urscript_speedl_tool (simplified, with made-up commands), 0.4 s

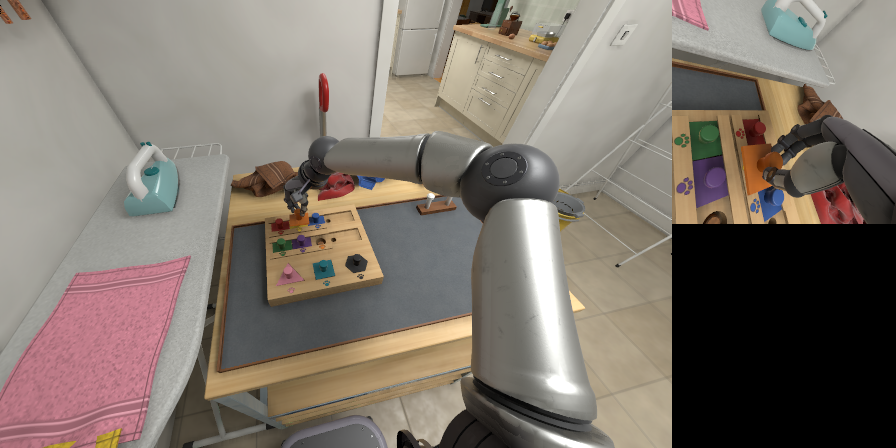R -94 432 452, 2 100 -9, -74 8 67, 13, tips 13 27 104, 20 54 105, 5 52 105, -8 35 48. Base. Head -12 47. Camera 1402, 0 73 68, 100 0 0

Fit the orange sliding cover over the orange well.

speedl(in_tool([-0.106, -0.157, 0.054, 0.08, 0.05, -0.08]), a=5)
rq_move(255)
set_thumb([0.000, 0.000, 0.000])
set_index([0.000, 0.000, 0.000])
set_middle([0.000, 0.000, 0.000])
set_ring([0.000, 0.002, -0.003])
set_base([0.000, 0.000, 0.000])
set_head([0.00, 0.00])
